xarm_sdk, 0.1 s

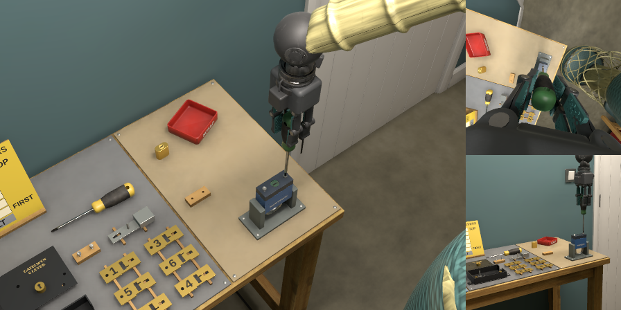R 529 186 293, 1 -1 -100, -94 -35 0, 31. Camera -180 530 1262, 57 -18 -80, -31 -95 0
arm.set_servo_cartesian([529.4, 185.8, 293.0, -179.8, -0.4, -69.8])
arm.set_gripper_position(236)

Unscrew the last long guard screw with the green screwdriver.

arm.set_servo_cartesian([529.2, 185.9, 290.8, -180.1, 0.0, -46.8])
arm.set_gripper_position(128)
